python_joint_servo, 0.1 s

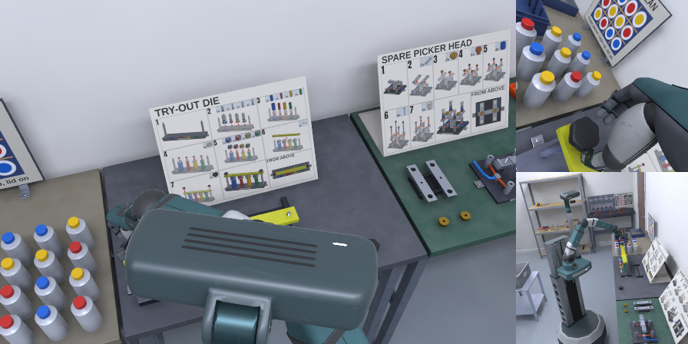R joints -76 28 90 25 0, 203 623 185, 0 -1 -100, 24 97 -1, 48, tips 12 14 124, 21 77 125, 4 77 125. Torso joints 625. Base. Camera -201 77 1166, 56 30 -77, 46 -89 -1
arm.servo_j([-1.323, 0.497, 1.564, 0.439, -0.006])
arm.gripper.move(0.048)
arm.move_thumb(0.012, 0.014, 0.124)
arm.move_index(0.021, 0.077, 0.125)
arm.move_middle(0.004, 0.077, 0.125)
torso.move(0.625)
base.move(0.000, 0.000, 0.000)

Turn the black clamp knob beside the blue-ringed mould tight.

arm.servo_j([-1.384, 0.502, 1.558, 0.435, -0.006])
arm.gripper.move(0.046)
arm.move_thumb(0.016, 0.016, 0.124)
arm.move_index(0.021, 0.078, 0.125)
arm.move_middle(0.004, 0.078, 0.126)
